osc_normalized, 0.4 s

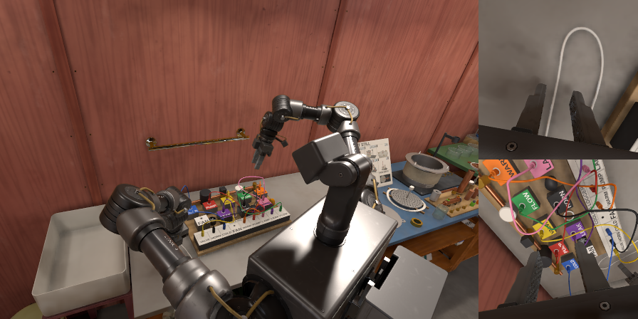R 552 -339 300, 14 21 -97, -84 54 -1, 40. L 582 91 53, 21 -1 -98, -5 -100 0, 30. Camera -86 460 922, 58 -63 -51, -70 -71 7

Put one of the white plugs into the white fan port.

[0.000, 0.000, 0.000, 0.000, 0.000, 0.000, 0.27, 0.007, 0.000, -0.197, 0.000, 0.000, 0.000, 0.66]
